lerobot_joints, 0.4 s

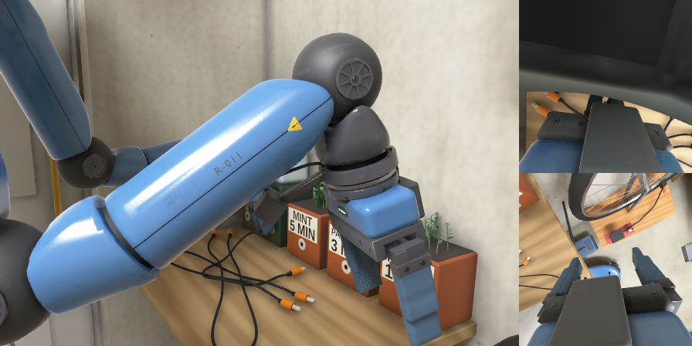R joints 1 11 114 0 -108 -1, 535 -222 183, 30 0 -95, 0 -100 0, 94. L joints 24 15 82 3 -76 -7, 575 421 49, 36 11 -93, 29 -96 0, 14. Torso joints 805. Base. Camera 308 -591 396, 24 95 -20, 97 -24 0
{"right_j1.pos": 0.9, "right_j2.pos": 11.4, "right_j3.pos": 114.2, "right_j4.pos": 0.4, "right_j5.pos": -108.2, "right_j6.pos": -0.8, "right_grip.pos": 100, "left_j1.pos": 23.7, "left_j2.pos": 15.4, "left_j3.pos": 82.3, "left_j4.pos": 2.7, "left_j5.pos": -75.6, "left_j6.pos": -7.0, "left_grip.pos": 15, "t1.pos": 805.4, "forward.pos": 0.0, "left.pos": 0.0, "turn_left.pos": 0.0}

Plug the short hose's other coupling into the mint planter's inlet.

{"right_j1.pos": 0.9, "right_j2.pos": 11.4, "right_j3.pos": 114.2, "right_j4.pos": 0.4, "right_j5.pos": -108.2, "right_j6.pos": -0.8, "right_grip.pos": 100, "left_j1.pos": 23.7, "left_j2.pos": 15.4, "left_j3.pos": 82.4, "left_j4.pos": 2.7, "left_j5.pos": -75.6, "left_j6.pos": -7.1, "left_grip.pos": 32, "t1.pos": 805.5, "forward.pos": 0.1, "left.pos": 0.1, "turn_left.pos": 0.0}
